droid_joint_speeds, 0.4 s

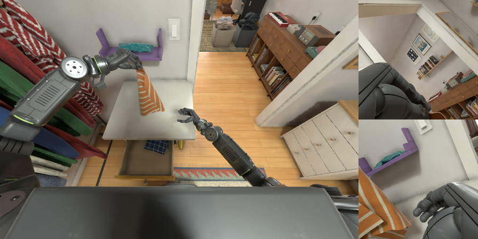R joints 5 23 -33 100 61 -15 34, 488 -1 994, 14 94 -31, 99 -11 12, 40, tips 12 13 105, 17 65 105, 3 66 105, -11 66 102, -23 68 92. L joints 45 59 -38 106 116 -31 -43, 560 161 1237, 41 -59 -70, -39 58 -72, 0, tips 10 -35 106, 18 -40 105, 4 -42 108, -11 -38 103, -23 -40 92. Torso joints 867. Base. Head 0 57. Camera 123 2 1528, 54 0 -84, 0 -100 0

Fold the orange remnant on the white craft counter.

[-0.11, -0.12, 0.12, 0.03, -0.10, -0.02, 0.11, 0.50, 0.000, 0.000, 0.000, 0.000, 0.000, 0.000, 0.000, 0.000, 0.000, 0.000, 0.000, 0.000, 0.000, 0.000, 0.000, 0.02, -0.02, 0.03, -0.02, 0.07, -0.14, -0.06, 1.00, 0.000, 0.000, 0.000, 0.000, 0.000, 0.000, 0.000, 0.000, 0.000, 0.000, 0.000, 0.000, 0.000, 0.000, 0.000, 0.000, 0.000, 0.000, 0.000, 0.00, 0.00]
